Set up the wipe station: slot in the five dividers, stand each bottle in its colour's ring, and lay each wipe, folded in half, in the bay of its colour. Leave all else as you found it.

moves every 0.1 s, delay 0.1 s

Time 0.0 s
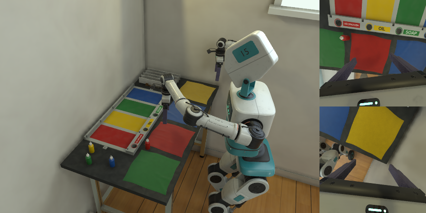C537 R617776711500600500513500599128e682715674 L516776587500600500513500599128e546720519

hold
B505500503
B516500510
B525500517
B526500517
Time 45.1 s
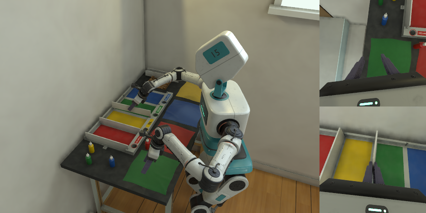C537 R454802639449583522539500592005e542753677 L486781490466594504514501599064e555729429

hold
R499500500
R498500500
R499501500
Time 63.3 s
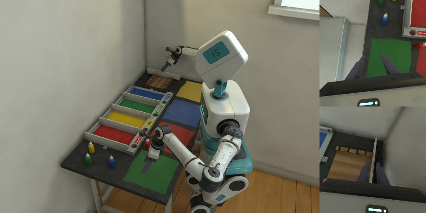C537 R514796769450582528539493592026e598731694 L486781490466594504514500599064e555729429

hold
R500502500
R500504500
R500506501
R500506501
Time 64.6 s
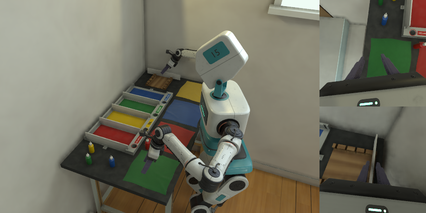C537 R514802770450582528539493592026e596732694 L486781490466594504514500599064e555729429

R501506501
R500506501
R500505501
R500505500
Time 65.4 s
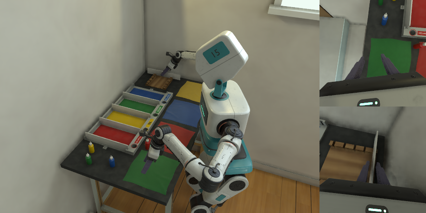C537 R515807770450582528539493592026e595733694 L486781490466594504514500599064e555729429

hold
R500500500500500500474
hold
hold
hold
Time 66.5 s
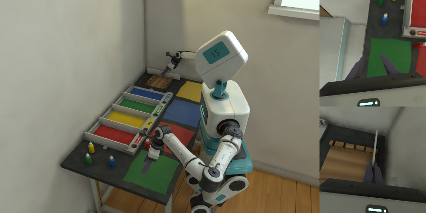C537 R515806770450582528539493592005e595733694 L486781490466594504514501599064e555729429

R500487499
R499481498
R497476493
R493475485499500500500
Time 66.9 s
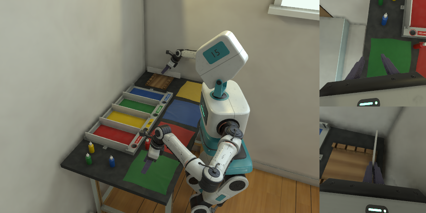C537 R514800769450582528539493592005e597731694 L486781490466594504514501599064e555729429

R488484475e512496498
R484494466498500500500
R481499462
R481500462498500500500
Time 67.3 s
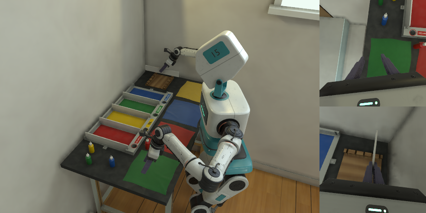C537 R507794755450582527540494592005e602729693 L486781490466594504514501599064e555729429

R481500462
R482500462498499500500
R482500462497499500500
R481500462
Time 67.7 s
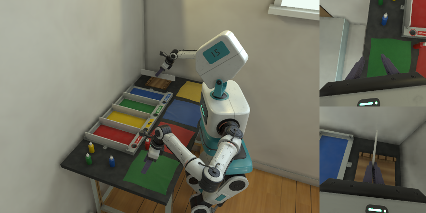C537 R500794740450583525539496592005e601727693 L486781490466594504514501599064e555729429

R481500462498500500500
R482500462
R483501464498499500500
R485502468
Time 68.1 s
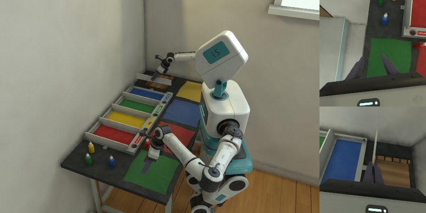C537 R492795724450583523540498592005e598728694 L486781490466594504514501599064e555729429

R488506477
R493510486499500500500
R497511493
R500508498
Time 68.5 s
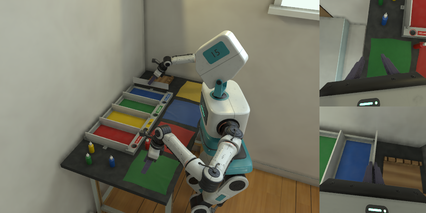C537 R487798715450584521539500592005e595729694 L486781490466594504514501599064e555729429

hold
hold
R500500501
hold
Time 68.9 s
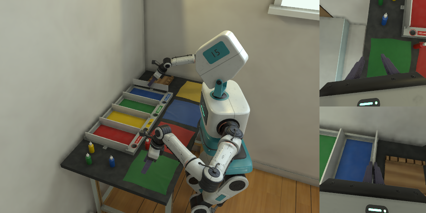C537 R487799715450584521539500592005e595729694 L486781490466594504514501599064e555729429

hold
R500502500
R500504500
R500505500
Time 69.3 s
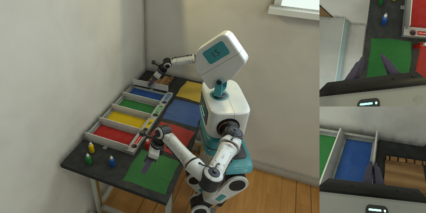C537 R487801715450584521539500592005e594730694 L486781490466594504514501599064e555729429

R500505500
R499504500
hold
R498500500
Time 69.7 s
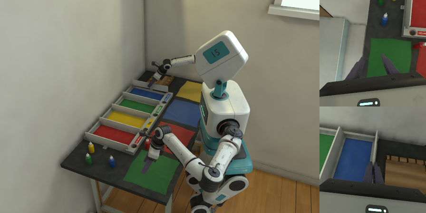C537 R487802715450584521539500592005e594730694 L486781490466594504514501599064e555729429

R497500501
R498501501500500501500
R499502500501500502500
R500503500501500502500
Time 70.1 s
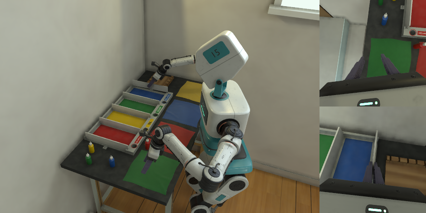C537 R486803715449583522539500592005e594730694 L486781490466594504514501599064e555729429

R500503500501500502500
R500504500501500502500
R500505500
R500506500
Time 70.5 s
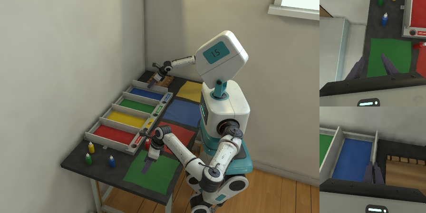C537 R486805715447582523539500592005e594729694 L486781490466594504514500599064e555729429

R500506500
R500506500
R500505500
R500504500
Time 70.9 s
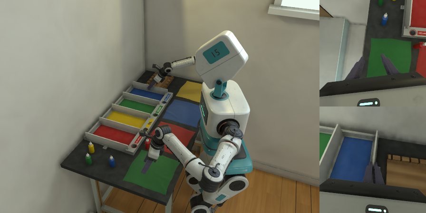C537 R486807715447582523539500592005e594730694 L486781490466594505514500599064e555729429

hold
hold
R500500500
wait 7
R500500500500500500521
hold
hold
hold
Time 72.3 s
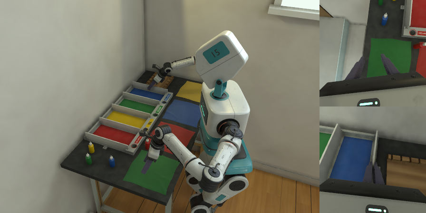C537 R486807715447582523539500592024e594730694 L486781490466594504514501599064e555729429

hold
hold
R500497500
R501493500
R502484499
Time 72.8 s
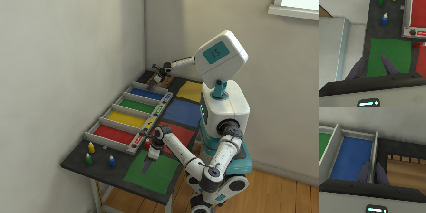C537 R486805715447582523539500592026e594729694 L486781490466594504514501599064e555729429

R503474498
R503464494
R502460487
R498469474500497500500
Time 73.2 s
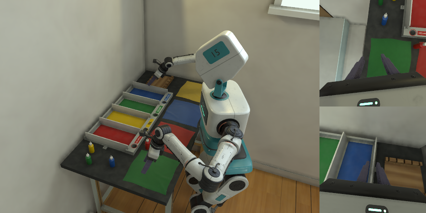C537 R488791712447582523539500592026e598727694 L486781490466594504514501599064e555729429

R493482460500494500503
R490492454500493500500
R490497452499493500505
R490499452499494500500
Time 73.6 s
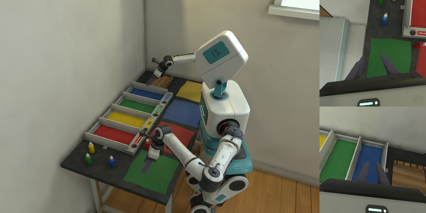C537 R484786693445582518530500595026e595728694 L486781490466594504514501599064e555729429

R489498452500494500506
R490499452500493499500
R490499452500493500500
R489498452500493500500
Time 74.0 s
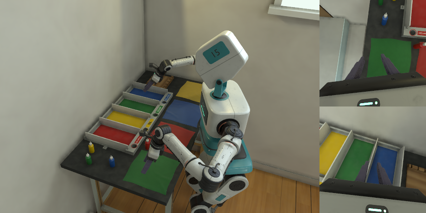C537 R478785669444582512520499598032e585733695 L486781490466594504514501599064e555729429

R490498452499493500503
R490498451499494500500
R490498452500494500500
R489498452500493500500e462512489
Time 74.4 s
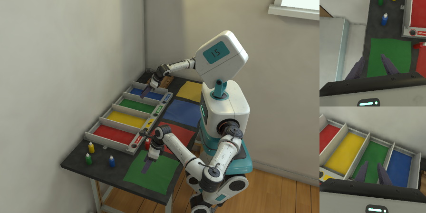C537 R474784647443582506510500600035e570741692 L486781490466594504514501599064e555729429

R490498452500493500503
R490498452500494500500
R490499451500494500500
R490498452500493500500
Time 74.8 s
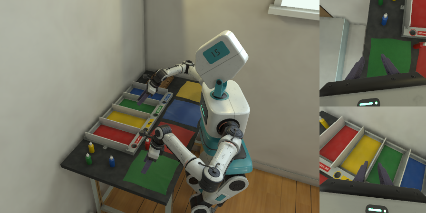C537 R469783628443582501502499600038e553746685 L486781490466594504514501599064e555729429

R490498452499493500503
R490498452499494500500
R490499452500494500500e468503474
R491498452500493501500
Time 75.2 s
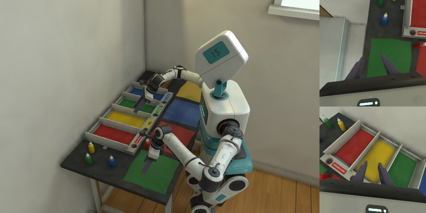C537 R464782604443582495490500600041e537749674 L486781490466594504514501599064e555729429

R491498452500493501503
R490498452500493500500
R490498452499493500500
R490497452499494501500
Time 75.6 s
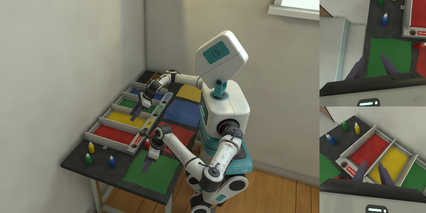C537 R460781586444582489481500598044e524750659 L486781490466594504514501599064e555729429

R491498452500494501503
R491498452500493500500e482495464
R490498452499493500500e485494465
R491498452499493500500e487495463
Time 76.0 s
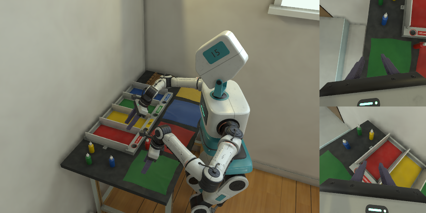C537 R456781564445582484472500596047e516748643 L486781490466594504514501599064e555729429

R491497452500494501504e489495462
R491498452500494501500
R490500452499493501500
R487505454499494501500
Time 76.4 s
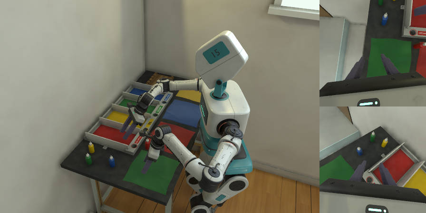C537 R451780543447582479462500593051e512746625 L486781490466594504514501599064e555729429

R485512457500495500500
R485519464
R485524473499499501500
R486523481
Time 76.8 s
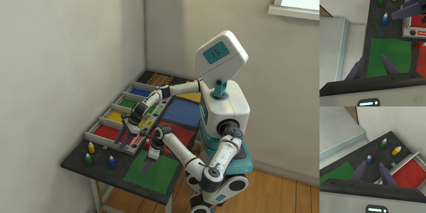C537 R445788527448582477458500591051e512747609 L486781490466594504514501599064e555729429

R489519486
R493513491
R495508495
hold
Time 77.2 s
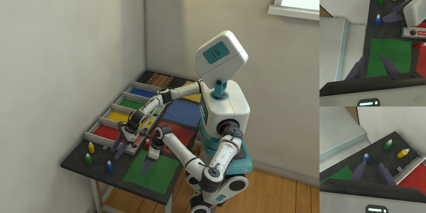C537 R441794522448582476458500591051e513749603 L486781490466594504514501599064e555729429

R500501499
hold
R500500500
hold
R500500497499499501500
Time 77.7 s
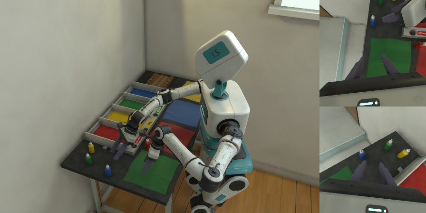C537 R441794522448582476458500591051e513750603 L486781490466594504514500599064e555729429

R500500492498497502500
R500500485497494505500
R500500479496492507500e500503500
R499501477496491508500
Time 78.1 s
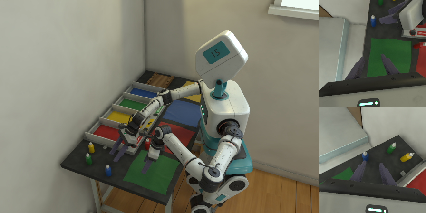C537 R440794515444576467450500586051e513751603 L486781490466594504514501599064e555729429

R498502477496491508500
R496508481497494505500
R492511486498497502500
R490514489
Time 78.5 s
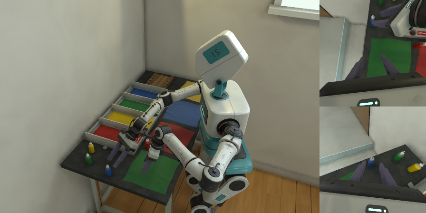C537 R438798507442571460443500582051e515754600 L486781490466594504514501599064e555729429

R489515491
R490514493
R492512495
R494508496
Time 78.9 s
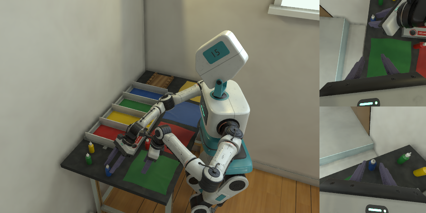C537 R434803504442571460443500582051e517755592 L486781490466594504514501599064e555729429

R496505497
hold
hold
hold
hold
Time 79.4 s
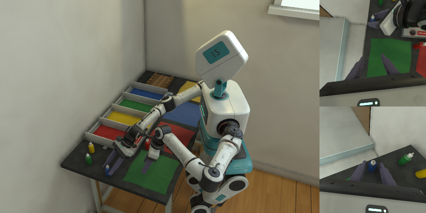C537 R433804503442571460443500582051e518755590 L486781490466594504514501599064e555729429

R500500500500500501496
hold
R500500500500500500500
hold
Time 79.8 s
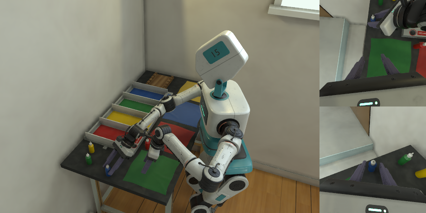C537 R433805504442571460443500582047e518755591 L486781490466594504514500599064e555729429

R500500500500500500496
hold
R500500500500500500496
hold
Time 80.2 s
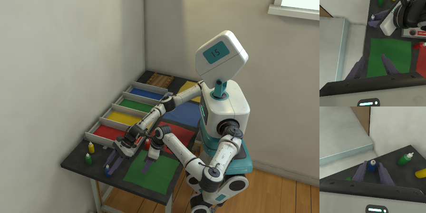C537 R433805504442570460443500582039e518755591 L486781490466594504514501599064e555729429

R500500500500500500496
hold
R500500500500500500496
hold
